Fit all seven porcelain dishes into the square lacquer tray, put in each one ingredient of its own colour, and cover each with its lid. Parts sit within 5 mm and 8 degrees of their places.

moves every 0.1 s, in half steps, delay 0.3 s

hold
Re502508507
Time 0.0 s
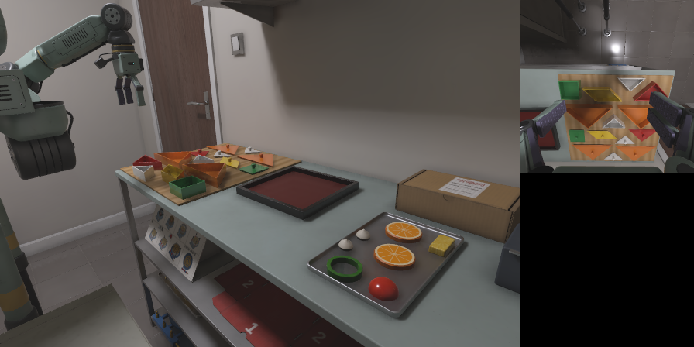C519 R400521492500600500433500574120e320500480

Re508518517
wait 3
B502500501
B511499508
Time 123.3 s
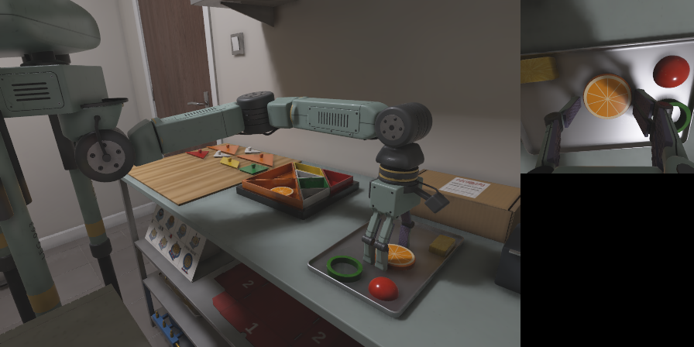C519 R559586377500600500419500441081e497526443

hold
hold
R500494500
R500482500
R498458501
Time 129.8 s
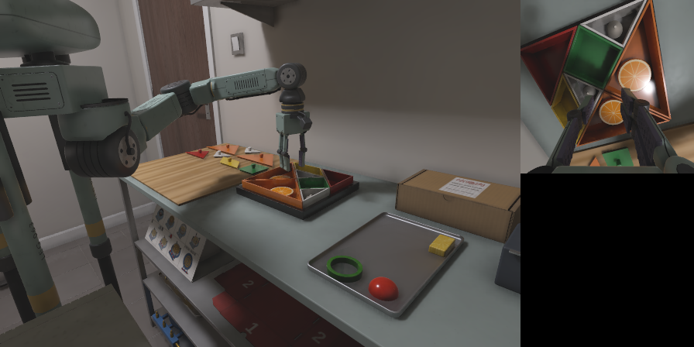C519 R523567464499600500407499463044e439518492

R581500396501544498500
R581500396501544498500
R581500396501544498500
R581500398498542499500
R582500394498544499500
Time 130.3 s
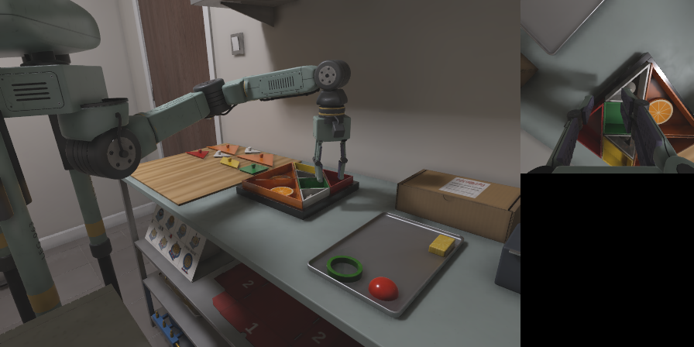C519 R545567436499600500400499503044e467518478

R581502398501542498500
R581500396501544496500
R581500396499544498500
R578502400499542498500
R568508413501536498500
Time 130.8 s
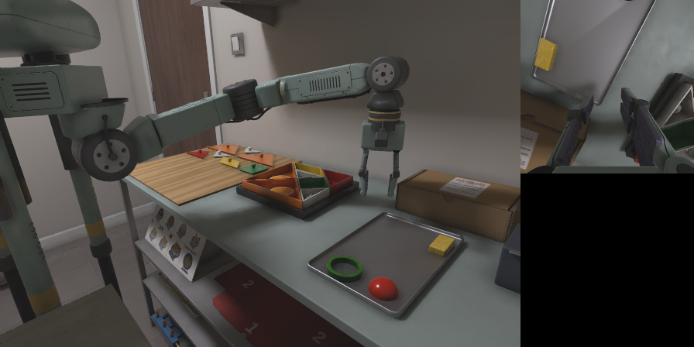C519 R566567409499600500409499542044e490519454

R555514432501528498500
R537524458501518498500
R520532481501510496500
R509528496
R504516499
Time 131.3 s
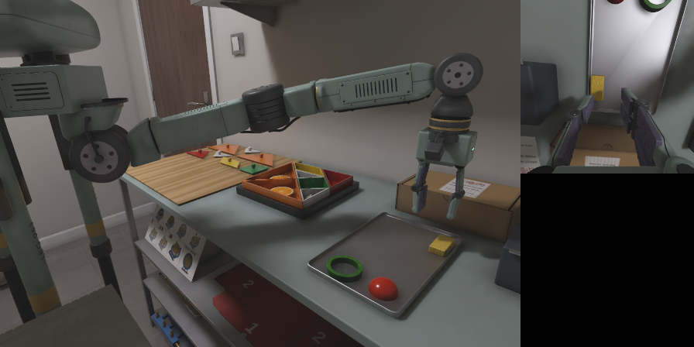C519 R584568384499600500429499570044e503521419

R502506501
hold
hold
hold
R500502500
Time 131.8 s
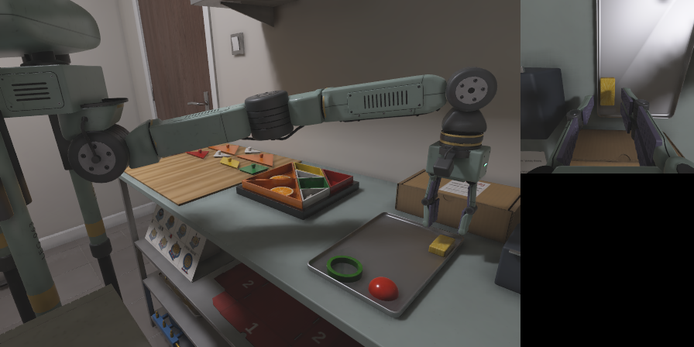C519 R587573381500600501432500573044e504523415

hold
hold
hold
R500504500
R500510500
R500520500
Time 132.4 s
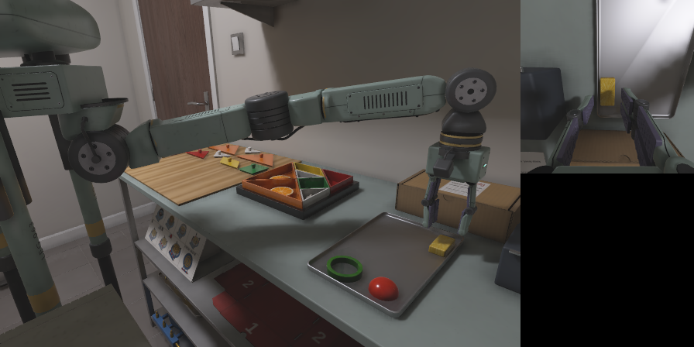C519 R587574382500600501432500573044e504524415

R500530500
R500536500
R499536502
R501526502
R502514501
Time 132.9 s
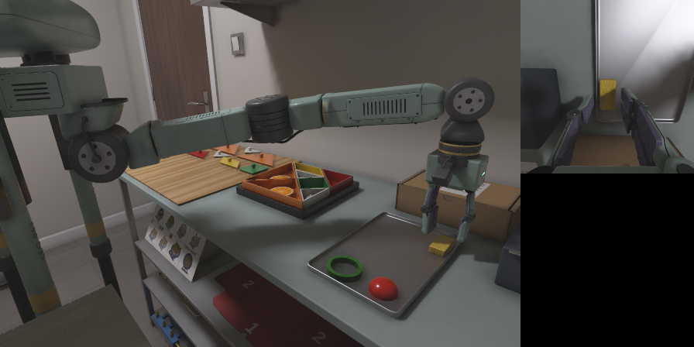C519 R587579381500600501432500573044e504525416

hold
hold
R500500500500500500482
hold
hold
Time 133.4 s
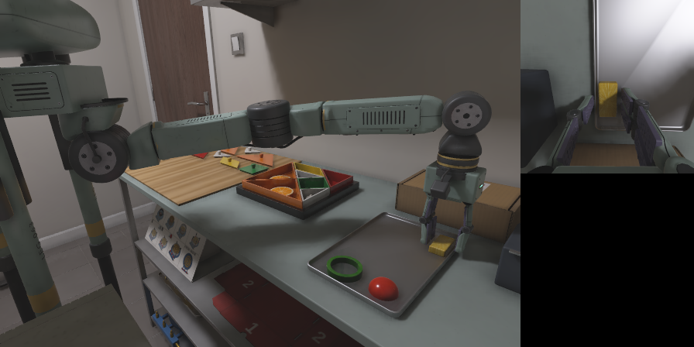C519 R587583382500600501432500573044e505528417

hold
hold
R499500502500500500495
hold
R500500500
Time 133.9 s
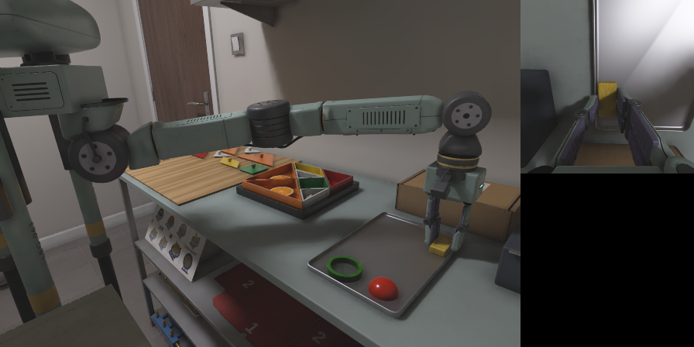C519 R587583382500600501432500573029e505528417

hold
hold
hold
R500492500
R499482502
R497458503
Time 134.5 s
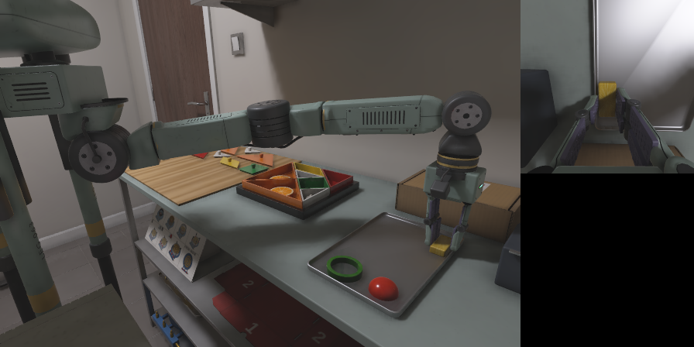C519 R587583382500600501432500573027e505528417

R495438511500496500500
R485428531500486500500
R472436556499476502500
R457460586498464501500
R449482606498454501500
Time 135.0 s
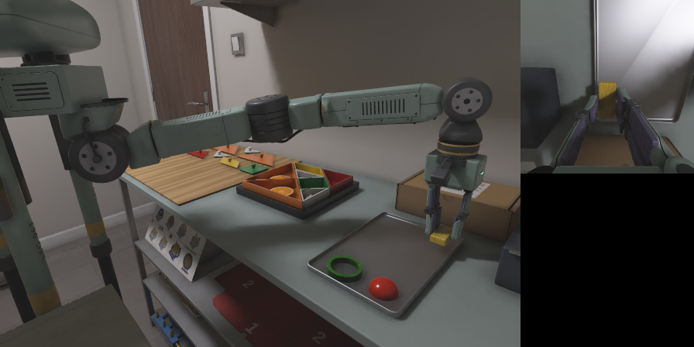C519 R587576383500600501431500573027e504524418

R442496617499450502500
R440498622499448502500
R438500622499446502500
R440500622499446502500
R441502619499448502500
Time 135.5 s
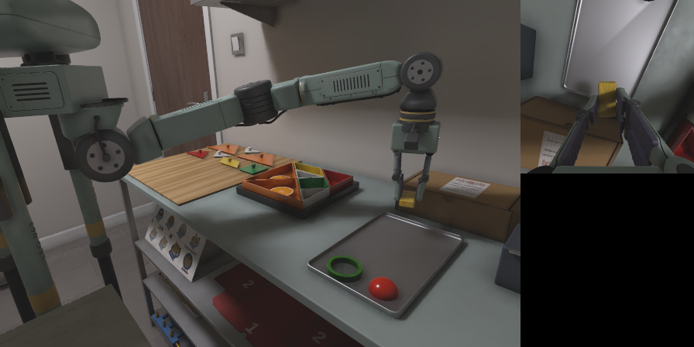C519 R576566405501600500411500546027e495519444

R438502622499448502500
R439500620499448502500
R440500622501448502500e423506566
R441500619502448501500e423504557
R441502619500448500500
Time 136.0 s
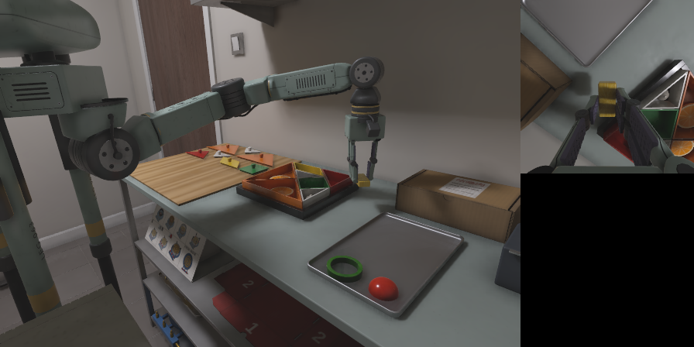C519 R560566436500600500400500501027e477518470

R441500620500448500500
R442500617499450502500
R451502600499456502500
R461506580502466501500
R474512555502476501500
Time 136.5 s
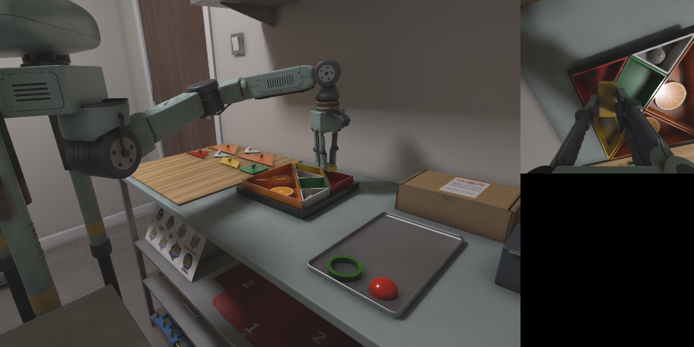C519 R546566465500600500409500458027e456518485

R486516527500488500500
R495514509
R499510502
hold
hold
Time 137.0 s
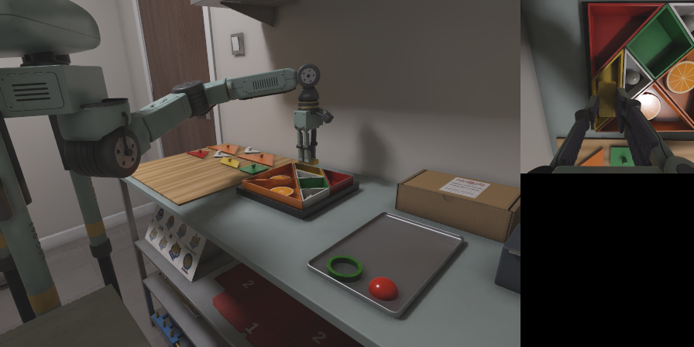C519 R536568486500600500427500432027e446519490

R500500500
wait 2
R500502500
R500506500
R499512502
R498516501
R498520499
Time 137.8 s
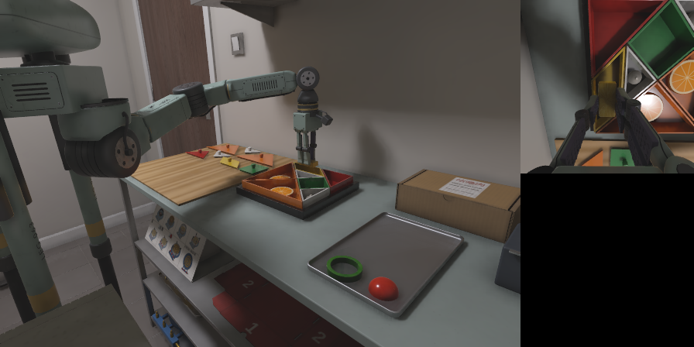C519 R535570487500600500427500432027e446519490

R500518500
R500514500
R500508500
hold
hold
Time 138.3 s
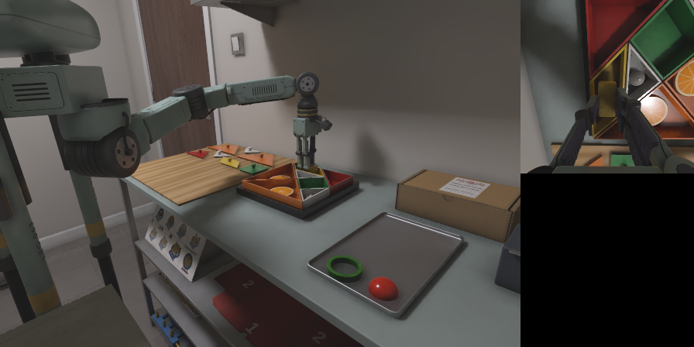C519 R535574487500600500427500432027e445522491

hold
R500500500500500500510
R500500500500500500508
hold
hold
hold
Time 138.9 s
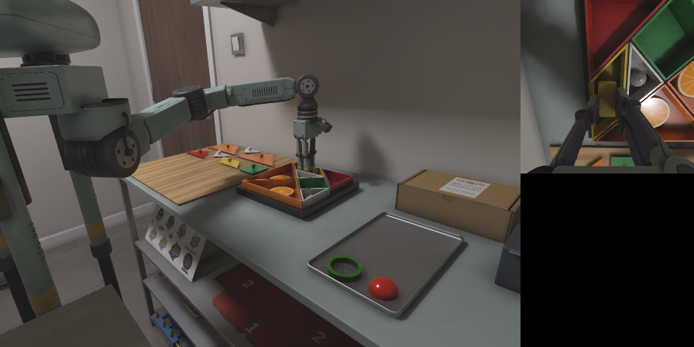C519 R535575487500600500427500432027e445522491

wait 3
R501494498500500500490
R501484496500502500490
R502468480500508500464
R499458458500516500500
R500466427500528500500
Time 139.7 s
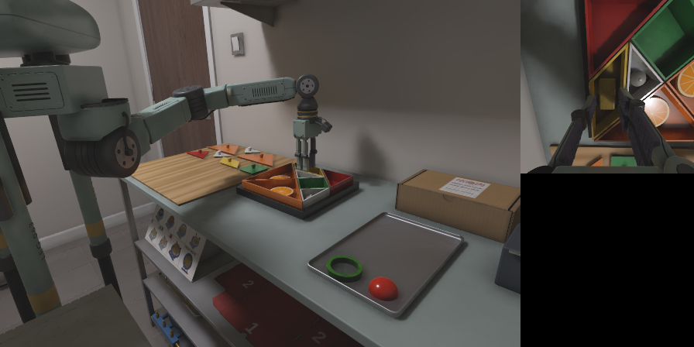C519 R535575487500600500427500432036e445522491

R501482402500538500500
R503492380500544500500
R501498373500548500500
R499500371499550502500
R501500371499550502500
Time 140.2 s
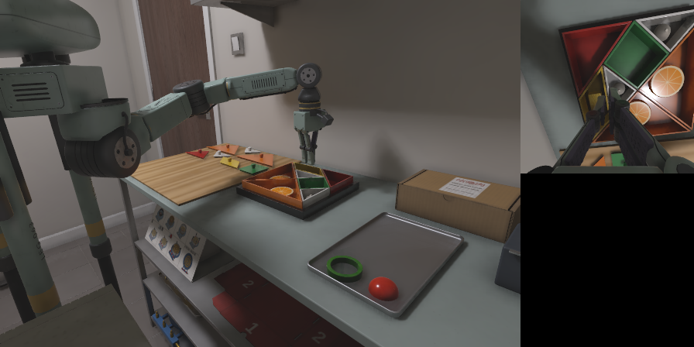C519 R535567473500600500415500447000e447518489

R501500371500548500500
R501500373498548499500
R501500371498548499500
R501500373498548501500
R501500373499548502500
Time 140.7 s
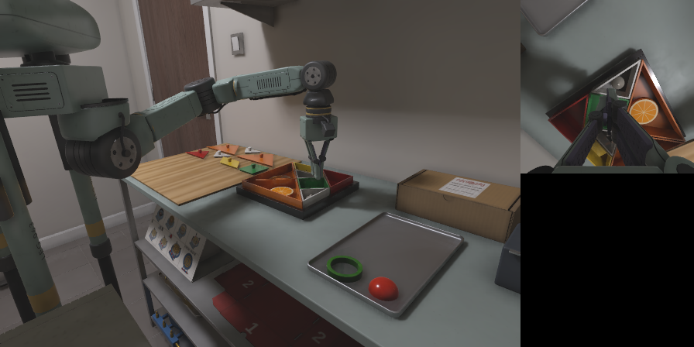C519 R535567439500600501401500488000e458517484

R501500371500548500500
R501500373498548499500
R500500375498548499500
R502502376498548499500
R502504376500548500500
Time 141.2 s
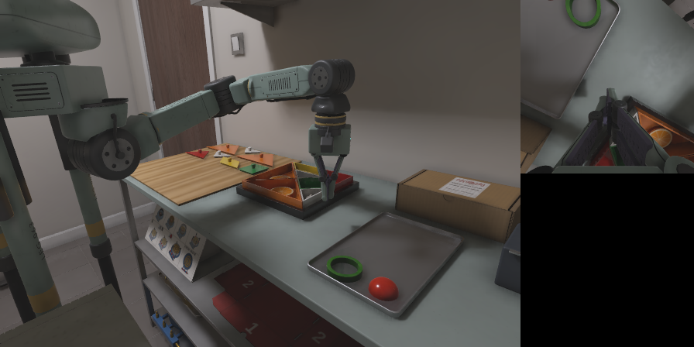C519 R535567405500600501405499532000e475516471

R501512392500540500500
R501522417498530499500
R500532450498520499500
R501536475498510499500
R500528492
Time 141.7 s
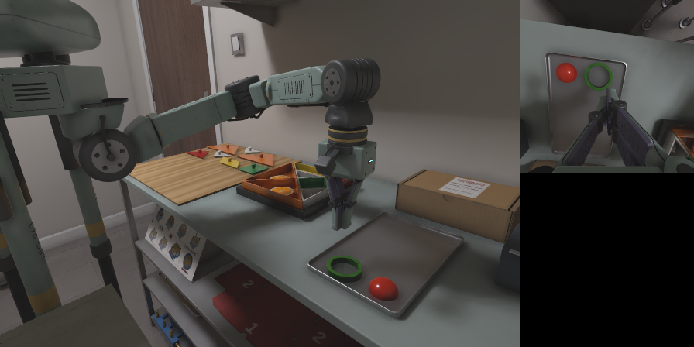C519 R536568373500600501427499568000e491517451

R499518498
hold
R501502502
hold
hold
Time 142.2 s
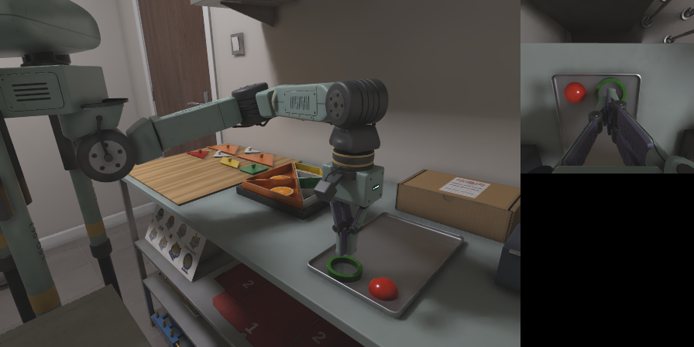C519 R536575366500600500434500575000e495521446

hold
hold
R500502500
hold
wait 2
R500504500500502500500
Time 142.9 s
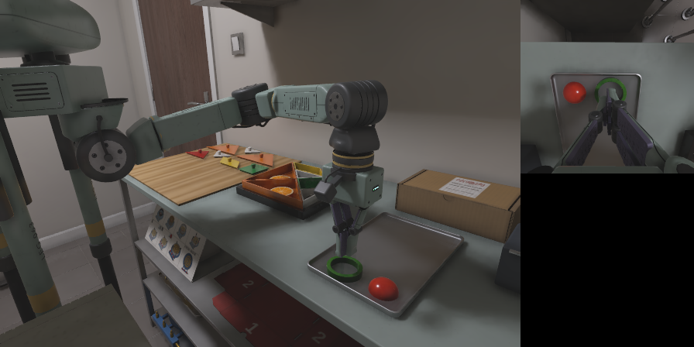C519 R536575366500600500433500575000e495521446

R499510502
R499520502
R500530500
R500536500
R500534500
R500526500
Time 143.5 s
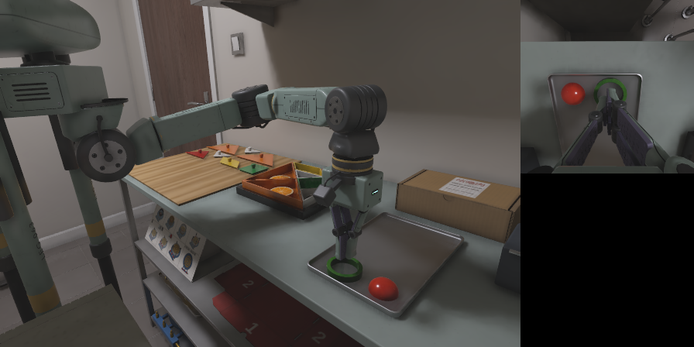C519 R536578366500600500434500575000e495522447

R498514499500500500515
R500506500
R500502500
hold
hold
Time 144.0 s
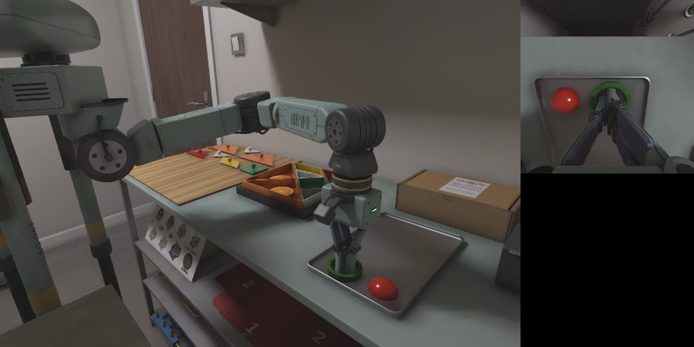C519 R536585366500600500434500575000e495525447

hold
hold
hold
R500494500
R500486500
R502474499
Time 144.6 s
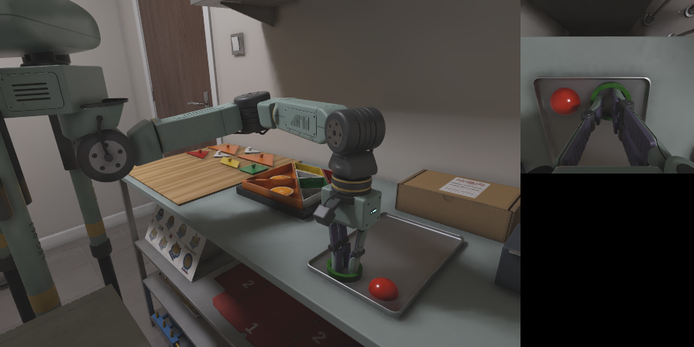C519 R536585366500600500434500575014e495526447

R505468495
R509476490
R512488489
R509496490
R506500493
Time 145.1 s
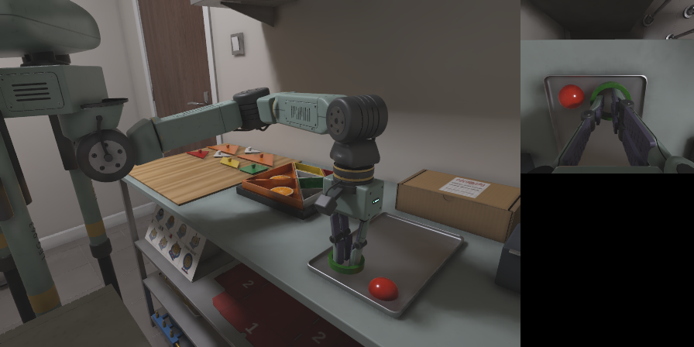C519 R536580366500600500434500575014e495523446

hold
hold
hold
hold
hold
R499504502
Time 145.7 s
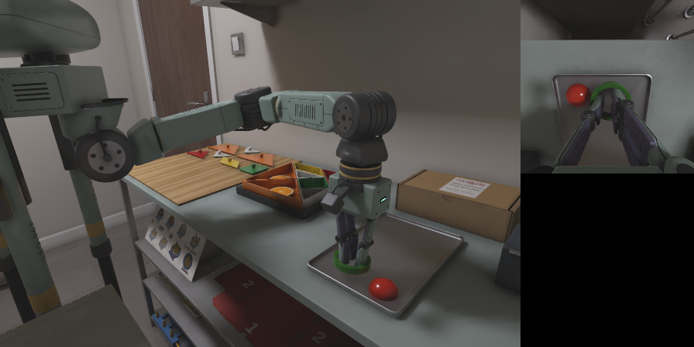C519 R538579364500600500434500575014e496523444

R501510502
R501518502
R499522502
R500522500
R503516497
R509508490
R513504483
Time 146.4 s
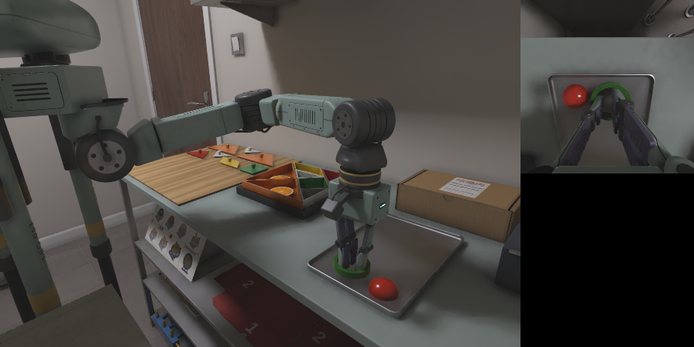C519 R538582364500600500434500575014e496524444

R516502482
R515502485
R509502492
R503504497
hold
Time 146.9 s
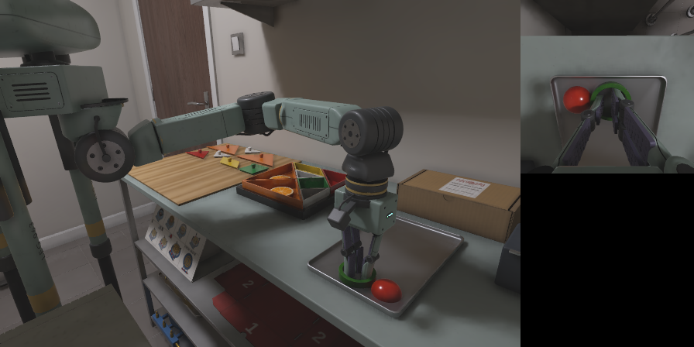C519 R541585361500600500434500575014e498526441

hold
R500502500500500500493
R500502500500500500493
R500502500500500500493
R500500500500500500489
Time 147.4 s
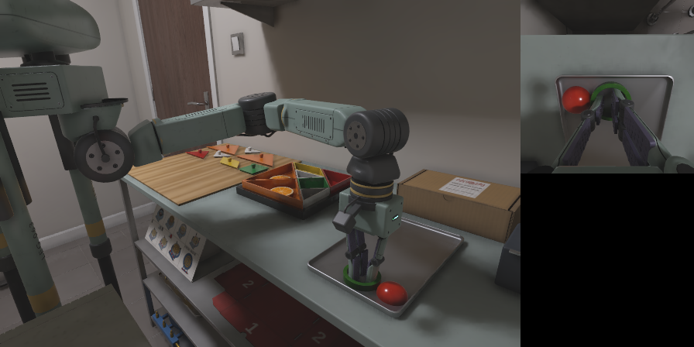C519 R542585360500600500434500575014e499526440

hold
hold
hold
hold
hold
hold
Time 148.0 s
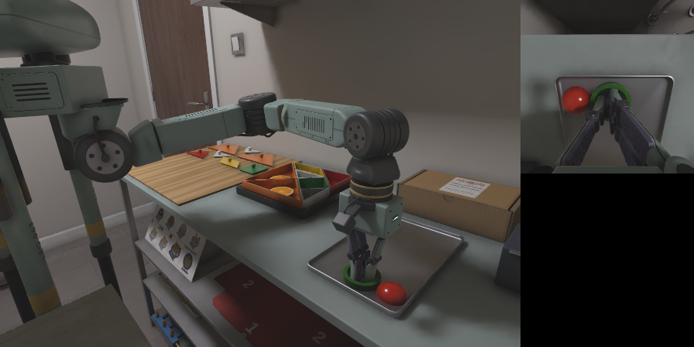C519 R542586360500600500434500575005e499526440

hold
hold
R500498500
R500492500
R500484500
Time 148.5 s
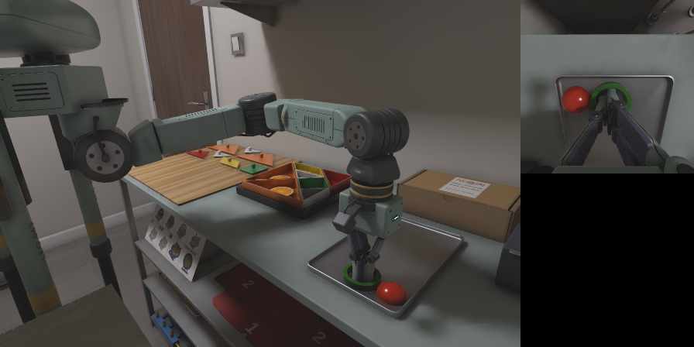C519 R542585360500600500434500575000e499526440

R500478500500500500540
R500476500500500500540e501496498
R498480499500500500540
R500488500500500500540
R500496500500500500540
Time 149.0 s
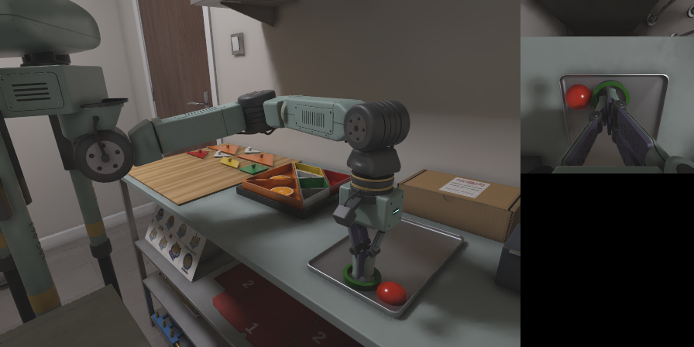C519 R542582360500600500434500575000e498524440

R503498497499500498540
R504500493499500498540
R507500491497500497540
R509500490495500496540
R509500492495500496540
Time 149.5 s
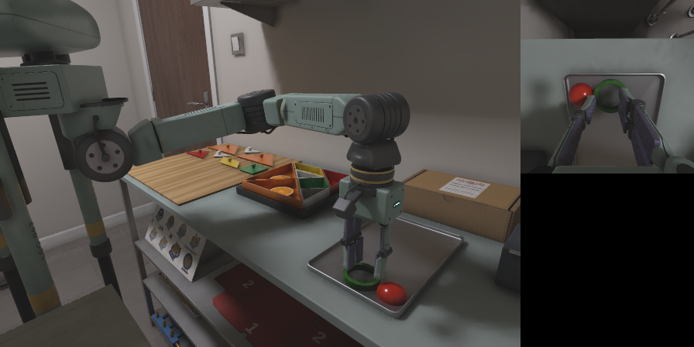C519 R542580360501600499434501575041e498524440

R509500492497500497540
R506500493497500497540
R504500495499500498538
hold
hold
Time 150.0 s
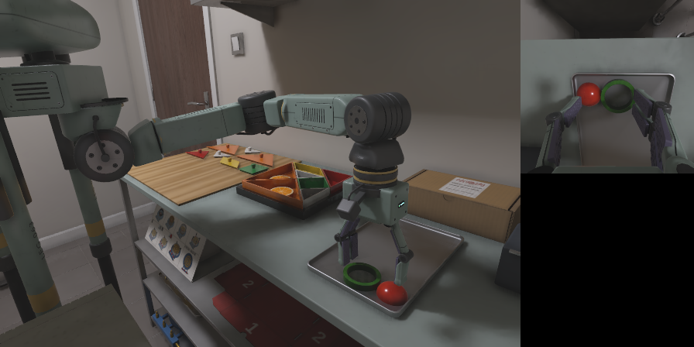C519 R544580358503600496434505575086e499525439

hold
hold
hold
R500502500
R499506502501500502500
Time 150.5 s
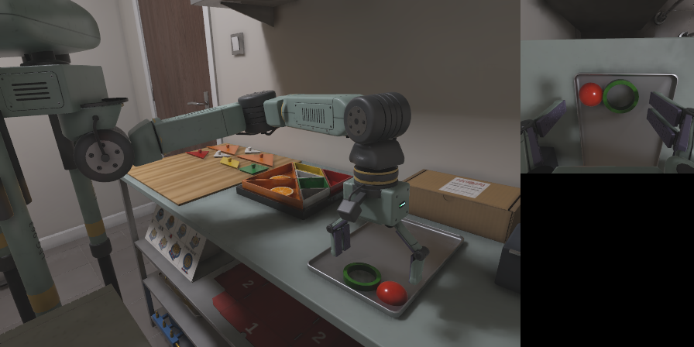C519 R544580357504600496434506575120e499525439

R499516502
R500524500
R502528501500502500500
R502528501
R500522500
R500512500
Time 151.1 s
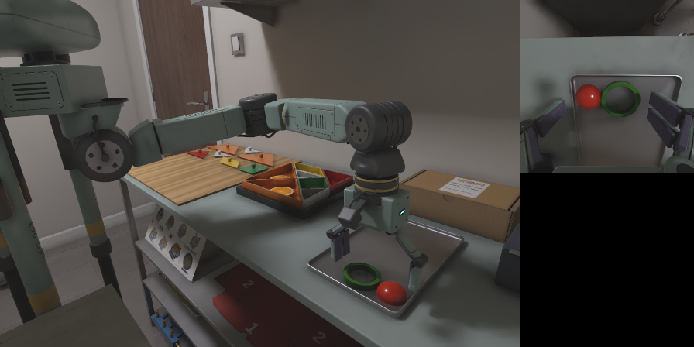C519 R544583357503600496434505575120e499526439

hold
R500502500
R500502500500500500479
hold
hold
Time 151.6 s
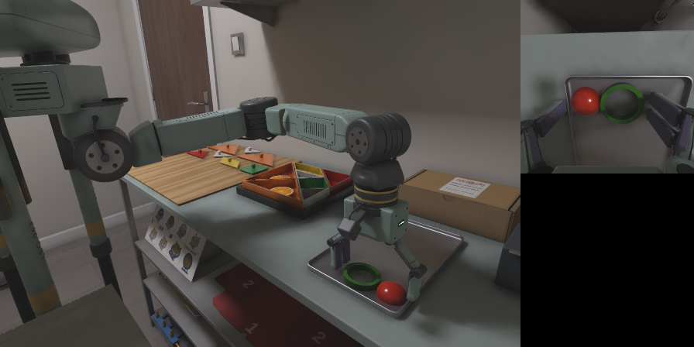C519 R544587358503600496435505576120e499528439

hold
hold
hold
hold
hold
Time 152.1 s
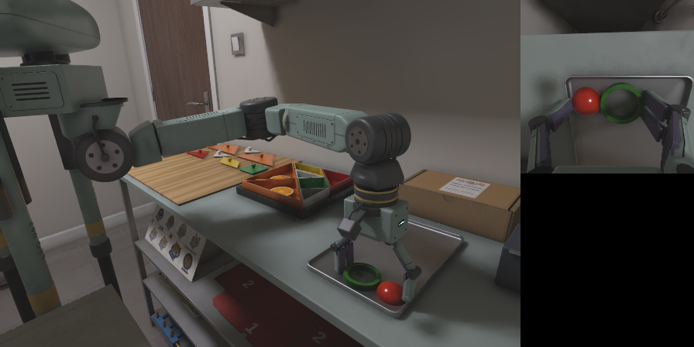C519 R544587357503600496435505576103e499528439

R499502502500500500500
R499502502499500498500
R498500501497500497500
R498498501495500496500
hold
R500498500497500497500
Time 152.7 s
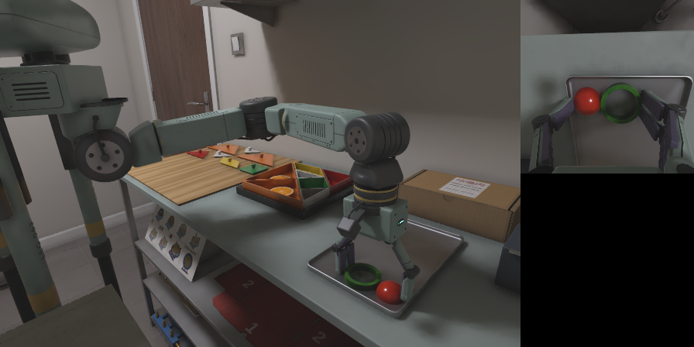C519 R544587358504600496435506576100e499528440

hold
hold
hold
R502502501500500500496
hold
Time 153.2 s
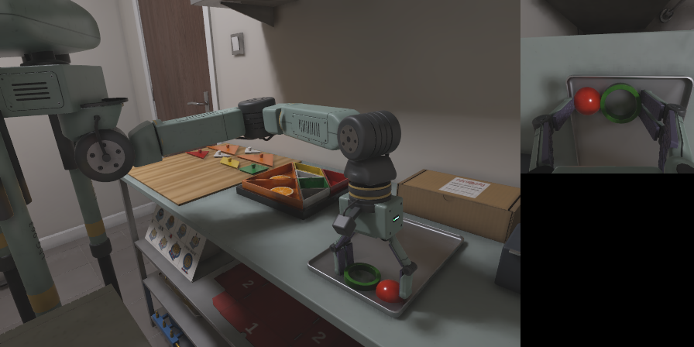C519 R544586358507599492435510575099e498529442

hold
R500502500
hold
hold
hold
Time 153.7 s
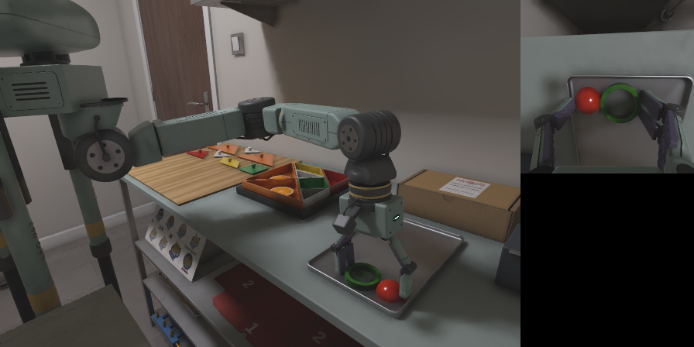C519 R544586358507599492435510575097e498529442

hold
R500500500498500499500
R499500502497500497500
R499498502495500495500
R498498499493500494500
R501496496493500496500
R505498495495500496500
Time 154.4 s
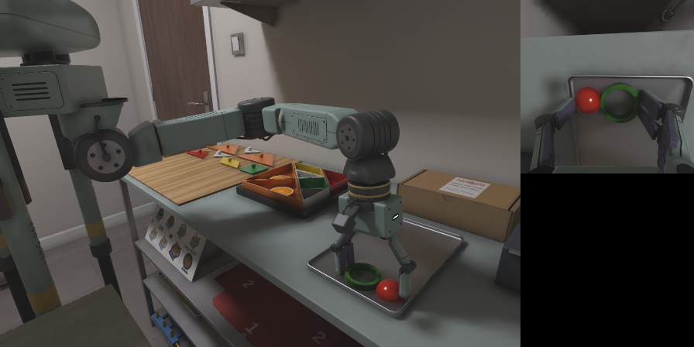C519 R544586358507599491435511575097e497529443

R508500494
R506500493
hold
hold
hold
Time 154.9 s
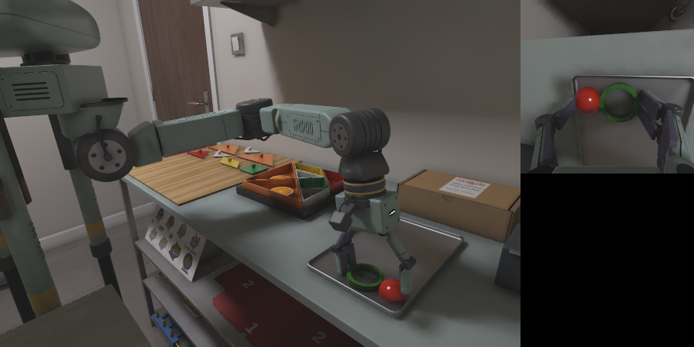C519 R545585357512598486436518575096e496530446

R501502498500500500503
R503502497
R506502493
R509500490
R510500488
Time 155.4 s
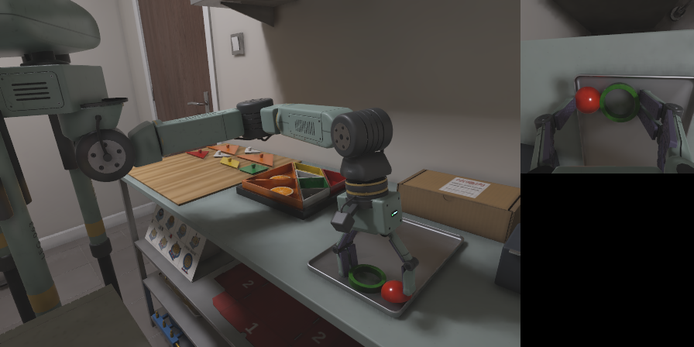C519 R545585357512598486436518575097e497529445

R509500492500500500508
hold
R501500498
hold
hold
